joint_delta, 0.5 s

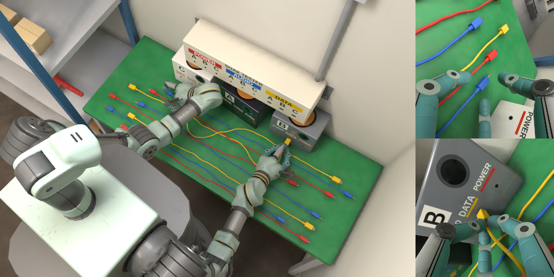R joints 4 5 -13 79 -31 -12 -135, 588 -174 50, 96 8 -28, -28 -2 -96, 3, tips 0 -6 144, 11 7 147, -9 5 146. L joints 31 -11 -1 54 -16 -119 -36, 503 277 46, -8 74 -66, -7 66 75, 44, tips 0 30 147, 26 -15 147, -26 -15 147. Torso joints 485. Base. Camera 60 -323 1372, 27 26 -93, 63 -77 -3

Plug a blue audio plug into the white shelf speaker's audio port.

R520497498477497506501520t500518488i469482475m529483475 L503501500493500502501500t500500500i500500500m499500500
